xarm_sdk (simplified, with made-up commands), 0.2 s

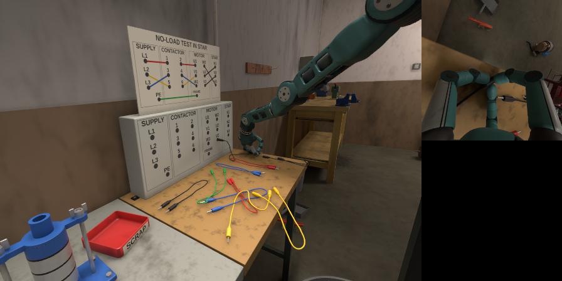R 533 -328 6, -30 -44 -85, -96 12 27, 12, tips 0 -13 137, 11 7 136, -14 8 137. Base. Camera 147 667 381, 55 -79 -27, -82 -57 -4
arm.set_servo_cartesian([532.9, -328.0, 5.6, 162.5, -27.1, -89.2])
arm.set_gripper_position(69)
arm.move_thumb(0.0, -13.2, 136.8)
arm.move_index(11.4, 6.6, 136.3)
arm.move_middle(-14.2, 8.2, 136.7)
base.move(0.0, 0.0, 0.0)

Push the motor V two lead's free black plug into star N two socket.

arm.set_servo_cartesian([532.3, -329.3, 1.8, 162.5, -27.5, -89.3])
arm.set_gripper_position(68)
arm.move_thumb(0.0, -15.3, 136.5)
arm.move_index(7.4, 4.6, 136.3)
arm.move_middle(-14.4, 8.3, 137.2)
base.move(0.2, 0.0, 0.0)
